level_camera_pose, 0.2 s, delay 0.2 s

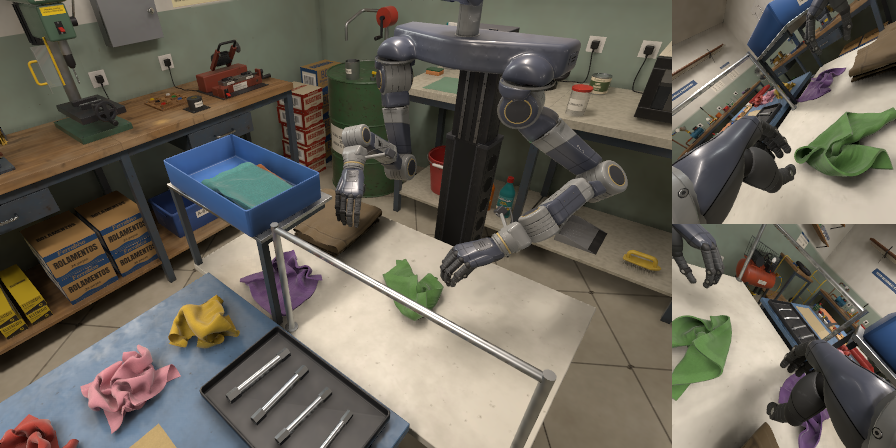R 27 661 945, -3 98 -17, -16 -18 -97, 56, tips 15 11 124, 21 82 125, 4 82 125, -13 83 122, -28 85 109. L 264 715 742, -35 93 -4, 93 36 10, 17, tips 15 -31 124, 21 -63 125, 4 -64 125, -12 -66 121, -28 -67 110. Base. Camera 845, -3 58 81, 100 5 0
R507665486497598483484482403056t500500500i500500500m500500500r500500500l500500500 L566679436465593496593536510017t500500500i500500500m500500500r500500500l500500500 B500500500

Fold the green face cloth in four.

L556689440460591496591540510021t500503501i500498500m500499500r500499500
